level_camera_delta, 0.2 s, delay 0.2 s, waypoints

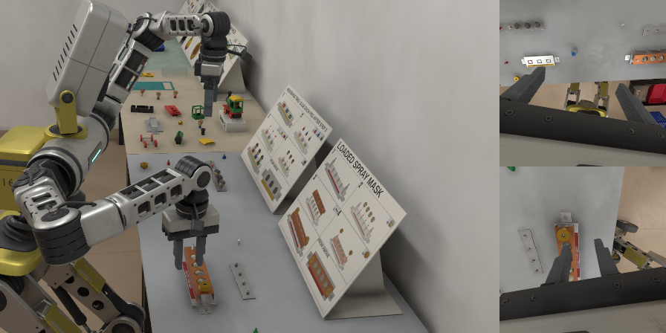R -76 743 1123, -1 100 0, -90 0 -43, 36. L -63 527 1536, 0 100 0, -5 0 -100, 110. Base. Camera 864, 3 41 91, 100 -7 0

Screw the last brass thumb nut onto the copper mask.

R498499500500499499500 L498499500500500500500 B415503445
